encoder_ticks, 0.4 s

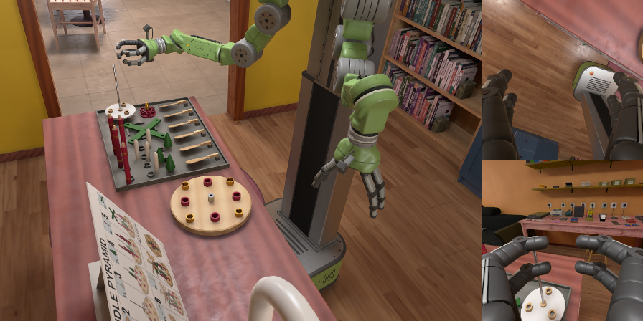R joints 61 -7 25 72 111 -77 23, 499 -496 228, 100 7 1, 7 -100 0, 30, tips 18 -23 131, 18 23 130, -18 23 130, -18 -23 130. L joints 47 -25 95 46 65 -154 124, 332 498 237, 1 0 -100, 27 -96 0, 126, tips 18 74 147, 18 -74 147, -18 -74 147, -18 74 147. Torso joints 801. Base. Camera 965 945 879, -47 -64 -61, -83 56 4
2746,1972,2331,2870,3315,1168,2308,30,18,-23,131,18,23,130,-18,23,130,-18,-23,130,2588,1758,3128,2573,2784,294,3454,126,18,74,147,18,-74,147,-18,-74,147,-18,74,147,801,0,0,2048

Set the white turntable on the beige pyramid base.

2715,1957,2258,2827,3372,1200,2150,30,18,-23,130,18,23,130,-18,23,130,-18,-23,130,2588,1758,3128,2573,2784,294,3454,126,18,74,147,18,-74,147,-18,-74,147,-18,74,147,801,0,0,2048
